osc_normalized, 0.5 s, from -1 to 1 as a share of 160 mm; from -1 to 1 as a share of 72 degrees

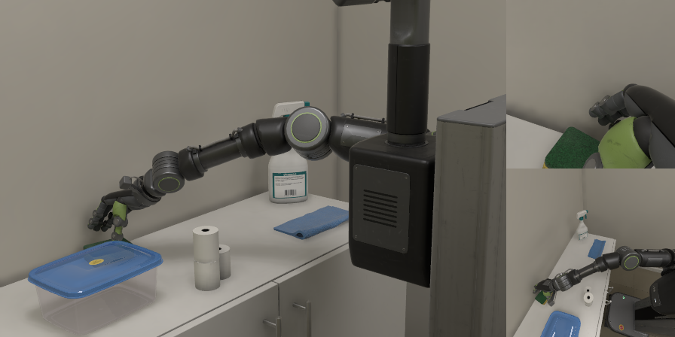R 693 150 66, 19 40 -90, 98 -17 13, 78, tips 16 2 113, 25 94 111, 7 98 114, -11 97 112, -29 95 92. Camera -538 1004 607, 65 -71 -27, -74 -67 -3

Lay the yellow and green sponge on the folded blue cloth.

[0.022, -0.002, -0.097, 0.000, 0.000, 0.000, -0.52, 0.004, 0.056, -0.003, -0.004, -0.053, 0.010, 0.000, -0.051, 0.000, 0.000, -0.049, -0.001, 0.001, -0.015, 0.011]
